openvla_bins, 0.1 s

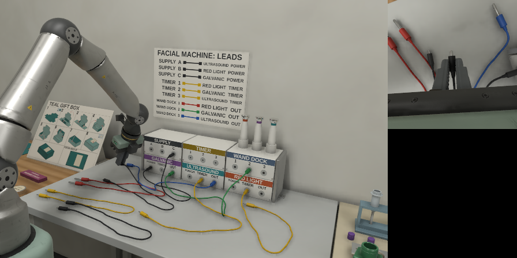R -278 122 1223, -38 78 50, 66 -16 74, 10. Base. Camera 509, 4 -97 -25

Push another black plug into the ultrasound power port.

135 117 124 128 141 131 0 128 128 128
